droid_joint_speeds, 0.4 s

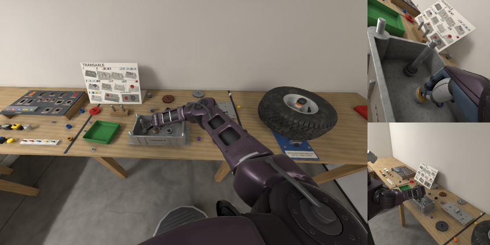R joints 76 11 -119 60 -132 34 -104, 619 -19 54, 2 1 -100, 99 15 2, 0, tips 12 35 104, 19 39 104, 4 38 103, -8 36 47, -19 35 43. Torso joints 801. Base. Head -20 50. Camera 119 -27 668, 61 -22 -76, -34 -94 0

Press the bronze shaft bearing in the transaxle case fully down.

[-0.02, 0.00, 0.00, -0.02, -0.01, -0.01, 0.00, 1.00, -0.002, -0.008, 0.004, 0.001, 0.002, 0.002, 0.000, 0.000, 0.000, -0.001, 0.000, -0.003, 0.000, 0.000, 0.000, -0.001, 0.000, 0.000, 0.000, 0.00, 0.00]
